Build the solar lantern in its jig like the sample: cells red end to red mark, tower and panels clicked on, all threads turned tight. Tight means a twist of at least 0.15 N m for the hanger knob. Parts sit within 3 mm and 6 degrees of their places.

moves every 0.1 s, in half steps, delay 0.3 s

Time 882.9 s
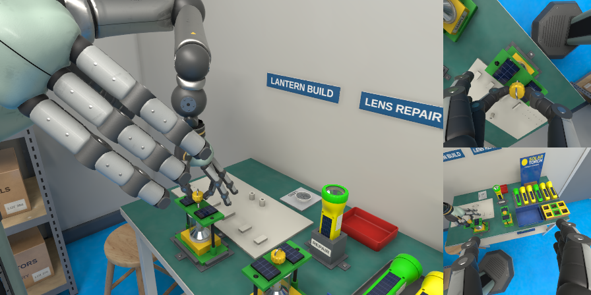C524 R479527315559573535547504412126t500425645i523574647m500574647r477574647e392497237 L481606418503600500402503522021t500520645i523421645m500481646r477413641e473506485

L497502499499500498500
L496504500498500496500
L496508502
L496510502
L498510501
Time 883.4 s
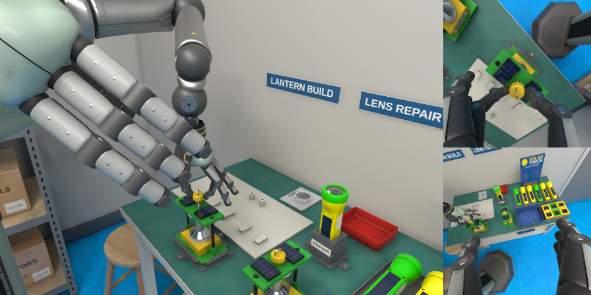C524 R479527315559573535547504412126t500425645i523574647m500574647r477574647e392497237 L481607418504600499403504522021t500520645i523422645m500481646r477413641e473507485

L498510501
L498510501
L498508501
L498498501
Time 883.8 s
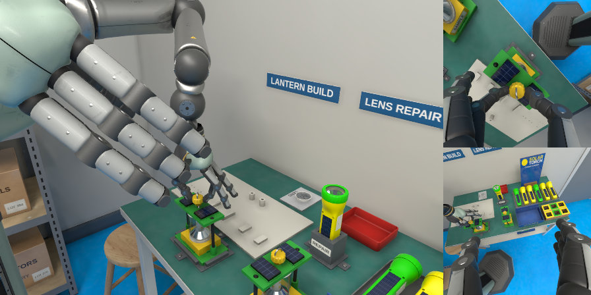C524 R479527315559573535547504412126t500425645i523574647m500574647r477574647e392497237 L481609418505600499403505522021t500520645i523422645m500481646r477413641e473509485

hold
L498500501
hold
hold
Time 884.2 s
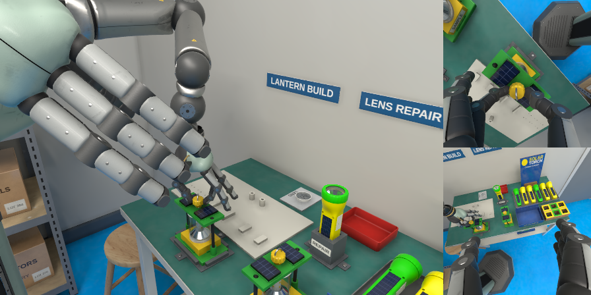C524 R479527315559573535547504412126t500425645i523574647m500574647r477574647e392497237 L481610418505600499403505522021t500520644i523422645m500481647r477413641e473509485

hold
L498500501500502500500
L498500501500516500500t500483494i500498499m500526488r500498499
L498500501500534500500t500476489m500537480
L498500501499556498500t500475489i500499500m500538479
L498500501499576498500i500501500
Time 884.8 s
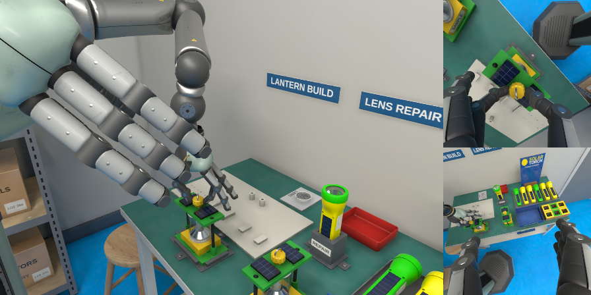C524 R479527315559573535547504412126t500425645i523574647m500574647r477574647e392497237 L481610418505600499403505524021t500520644i523422645m500481646r477413641e473509485

L498500501500596500500i500502501e499490503
L498500501500610500500
L500500500500618500500e501486497
L498498501500618500500
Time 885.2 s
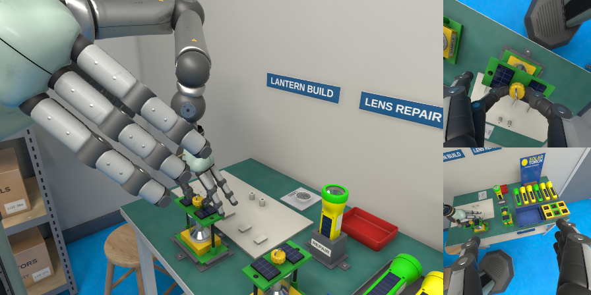C524 R479527315559573535547504412126t500425645i523574647m500574647r477574647e392496237 L481610418504600497425505566020t500520644i523421645m500482646r477411640e473508486

L497498499498618501500
L498500501498620501500e505488488
L498500501500620500500
L497500499500620500500e513480480
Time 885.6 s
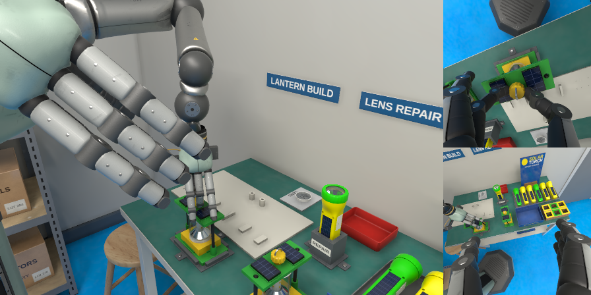C524 R479527315559573535547504412126t500425645i523574647m500574647r477574647e392497237 L481610418500600495501505600020t500520644i523422645m500482646r477411640e473506486

L497498499500620500500
L497500499500620500500
L496500502498620501500e510484475
L496500502498618501500
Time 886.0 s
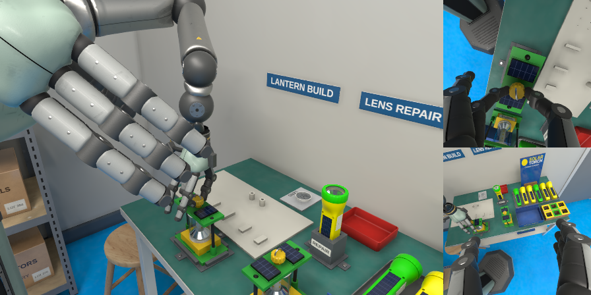C524 R479527315559573535547504412126t500425645i523574647m500574647r477574647e392496237 L481610418496600497579505562020t500520644i523422645m500482646r477411640e475502482

L496500502498620501500
L496498500500620500500e508502489
L496500502500620500500
L496500502500618500500
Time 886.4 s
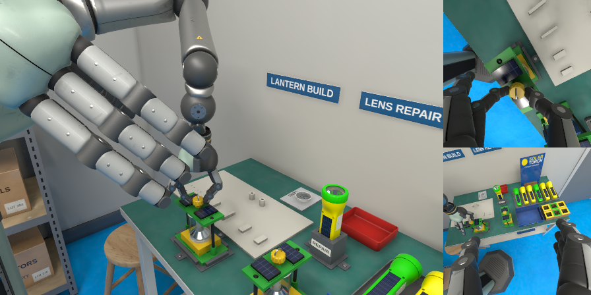C524 R479527315559573535547504412126t500425645i523574647m500574647r477574647e392497237 L481610418495600501597505478020t500520644i523422645m500482646r477411640e477498478

L496500502500618500500e504506494
L496500502500620500500
L496500502498620501500
L496500502498620501500e499500503
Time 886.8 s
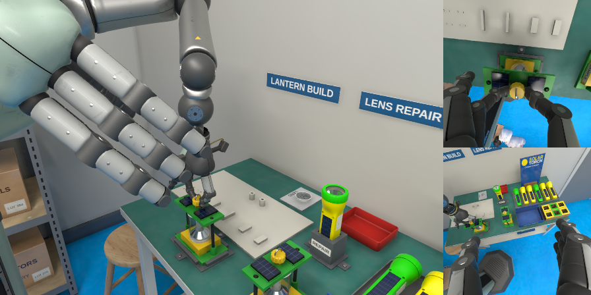C524 R479527315559573535547504412126t500425645i523574647m500574647r477574647e392497237 L481610418498600504544505410020t500520644i523422645m500482646r477411640e478499475

L497498504500620500500e497508508
L497500504500618500500
L499500503500620500500
L499498503500610500500
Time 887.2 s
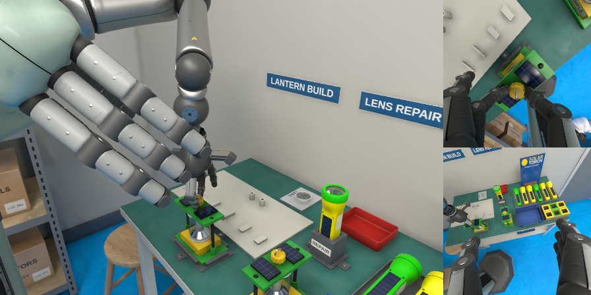C524 R479527315559573535547504412126t500425645i523574647m500574647r477574647e392497237 L481610418502600504458505409020t500520644i523422645m500482646r477411640e477499476

L499500503500574500500
L498500501498534501500
hold
hold
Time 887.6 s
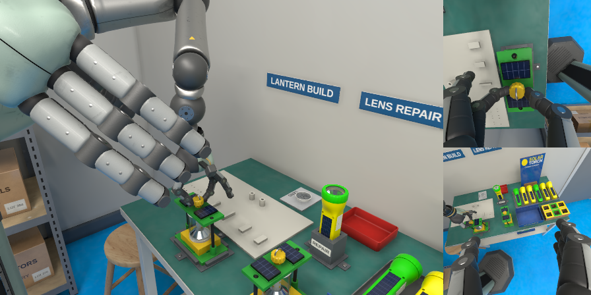C524 R479527315559573535547504412126t500425645i523574647m500574647r477574647e392497237 L481610418505600502405505470020t500520644i523422645m500482646r477411640e477498478

hold
L498498501499496498500t500481492m500529486
L498498501499492498500t500493498m500511497
L498498501500490500500t500501500m500500501
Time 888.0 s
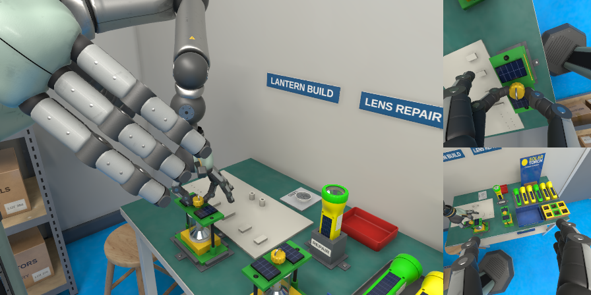C524 R479527315559573535547504412126t500425645i523574647m500574647r477574647e392497237 L481610418504600501403504478020t500520644i523422645m500482646r477411640e476498478

L498496501500490500500m500499500
L498494501500484500500
L498492501500472500500t500501500m500500499e502494495
L498494501500450500500t500503500m500498499e504496489
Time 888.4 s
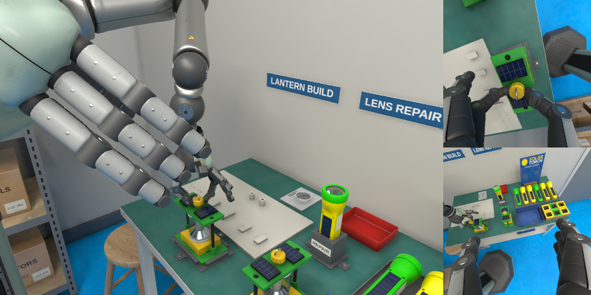C524 R479527315559573535547504412126t500425645i523574647m500574647r477574647e392497237 L481610418505600501404505472023t500521645i523422645m500480647r477411640e476498478

L498496501500428500500t500505500i500492496m500496499r500495497
L498498501500408500500t500506500i500486492m500495500r500491493
L498500501502390499500t500503500i500481488m500497500
L498500501502384499500i500487491r500494496
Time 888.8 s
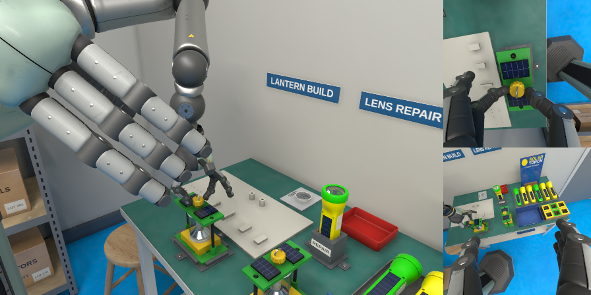C524 R479527315559573535547504412126t500425645i523574647m500574647r477574647e392497237 L481609418504600502416505446027t500523645i523422645m500478646r477411640e477498478

L498500501500380500500i500489492e501512502
L498498501500382500500i500493494r500492493
L498498501500380500500i500495496r500494495
L498500501500382500500r500494495
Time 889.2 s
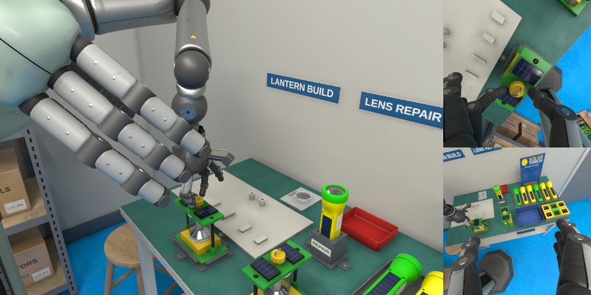C524 R479527315559573535547504412126t500425645i523574647m500574647r477574647e392497237 L481609418501600505481505402035t500527645i523404634m500474646r477405636e477501477

L499500503500382500500e495510512
L500500500500380500500
L500498500502380499500
L498498501500382500500
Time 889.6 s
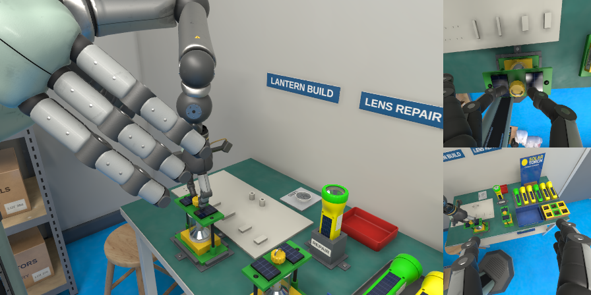C524 R479527315559573535547504412126t500425645i523574647m500574647r477574647e392497237 L481609418497600503565505424035t500527645i523398629m500474646r477398630e476504480

Re502500499 L499498503500382500500e489514519
L497500504500380500500
L496500502500380500500
L498498501500382500500e493512512
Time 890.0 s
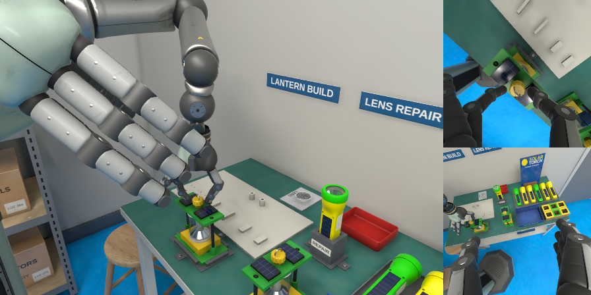C524 R479527315559573535547504412126t500425645i523574647m500574647r477574647e392497237 L481609417496600499600504502035t500527645i523398629m500474646r477397629e474508484

L498498501500382500500
L499498503500382500500
L496500502500382500500e496512504
L498500501500380500500
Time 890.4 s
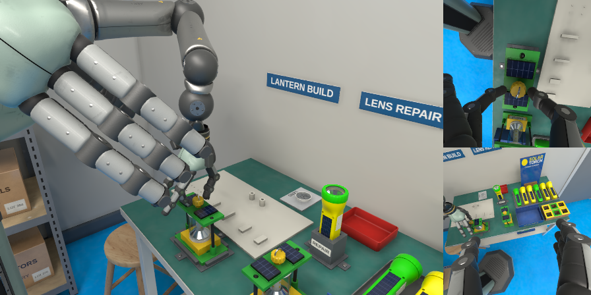C524 R479527315559573535547504412126t500425645i523574647m500574647r477574647e392497237 L481609418498600496561505579035t500527645i523398629m500474646r477397629e472511487

L498498501500380500500e500506500
L496498502500382500500e506488490
L498498501500380500500
L498498501500380500500e507500488
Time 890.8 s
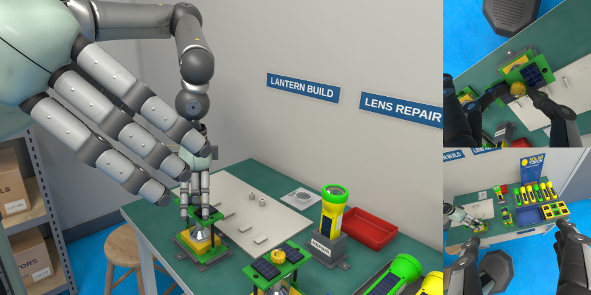C524 R479527315559573535547504412126t500425645i523574647m500574647r477574647e392497237 L481609418502600495477505597035t500527645i523398629m500474646r477397629e471513489

L496500502500388500500
L498500501500420500500
L498500501500458500500
L496498502500482500500
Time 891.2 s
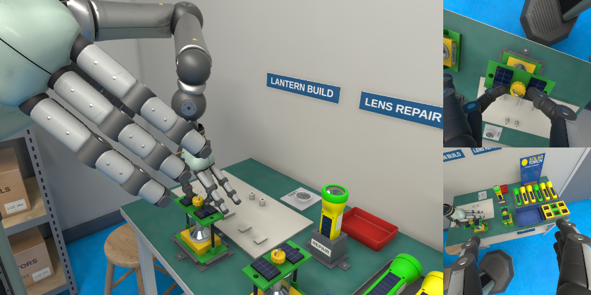C524 R479527315559573535547504412126t500425645i523574647m500574647r477574647e392496237 L481609418505600498410505544035t500527645i523398629m500474646r477397629e472512486

hold
hold
hold
L498500501500506500500t500497500m500503500
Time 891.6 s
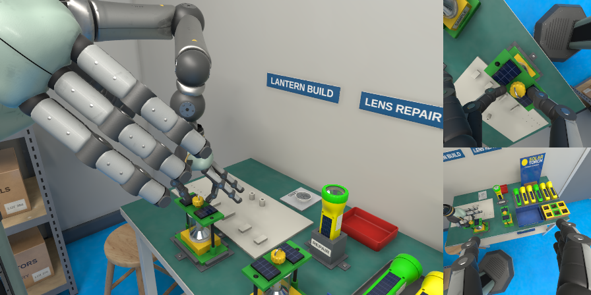C524 R479527315559573535547504412126t500425645i523574647m500574647r477574647e392497237 L481609418505600499401505515035t500527645i523398629m500474646r477397629e473513486

L498500501500510500500t500495500m500505500
L498502501500514500500
L498502501500518500500t500495500m500504500
L499500503500532500500t500495500m500504500e500494500
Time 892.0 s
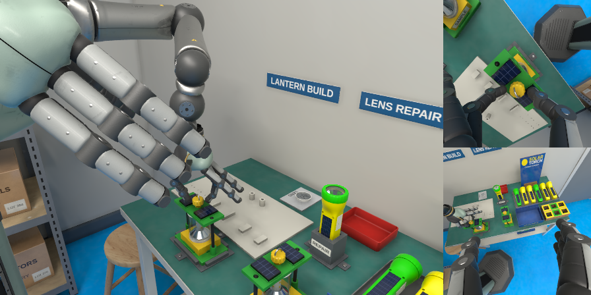C524 R479527315559573535547504412126t500425645i523574647m500574647r477574647e392497237 L481609418505600499402505518033t500526645i523398629m500476646r477397629e473513486

L499498503500552500500t500499500m500504500
L498498501500582500500t500496498m500506498
Re503498501 L498498501498604501500t500486495i500504504m500521492r500503502e496490506
L498500501498618501500t500477490i500506505m500533483r500506505
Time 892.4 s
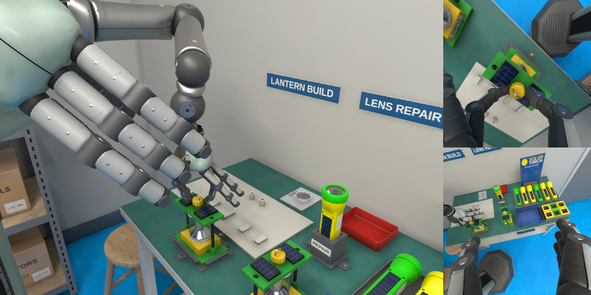C524 R479527315559573535547504412126t500425645i523574647m500574647r477574647e392497237 L481610418504600499407505537024t500522645i523398629m500480647r477397629e472512486

L500498500499618498500t500474488i500506505m500536480r500506505
L500498500499620498500t500474488i500506505m500536480r500506505e504486498
L500498500500618500500i500506505r500506505
L500498500500620500500i500507505r500507505
